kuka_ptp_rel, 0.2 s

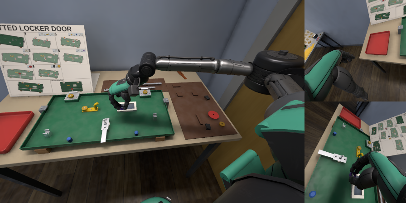R joints 89 60 -90 115 81 -49 5, 476 -120 121, 1 0 -100, 63 77 0, 11, tips 16 32 125, 24 57 126, 6 59 125, -10 43 56, -22 42 51. L joints 70 106 -49 131 77 -72 51, 399 399 260, 1 0 -100, -94 -34 -1, 96, tips 15 12 123, 21 -106 124, 4 -106 125, -13 -107 122, -28 -104 102. Torso joints 268. Base. Head -30 40. Camera 117 -42 500, 60 -38 -70, -49 -87 5

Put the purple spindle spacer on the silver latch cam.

R: PTP_REL {A1 0.50, A2 -7.20, A3 -0.47, A4 -2.50, A5 -0.70, A6 -0.71, A7 0.91}
R: GRIP(0.0)
L: PTP_REL {A1 0.17, A2 -0.07, A3 0.30, A4 -0.08, A5 0.23, A6 -0.31, A7 -0.12}
SET_torso({t1 -1.8})
